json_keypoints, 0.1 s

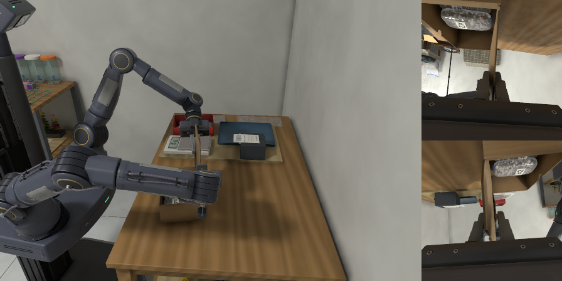R 582 -3 173, -28 83 -47, -95 -32 0, 20. L 527 151 174, 28 -84 -47, 95 31 0, 7. Base. Camera 791 -772 741, -19 85 -48, 98 22 0
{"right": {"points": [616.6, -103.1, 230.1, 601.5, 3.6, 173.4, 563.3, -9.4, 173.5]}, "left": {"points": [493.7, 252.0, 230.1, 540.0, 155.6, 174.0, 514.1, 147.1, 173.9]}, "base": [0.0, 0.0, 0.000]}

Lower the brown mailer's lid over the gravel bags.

{"right": {"points": [621.3, -129.1, 229.3, 610.0, -22.0, 172.6, 571.3, -33.6, 172.8]}, "left": {"points": [493.7, 252.4, 230.1, 537.1, 155.0, 174.2, 518.2, 148.6, 174.1]}}
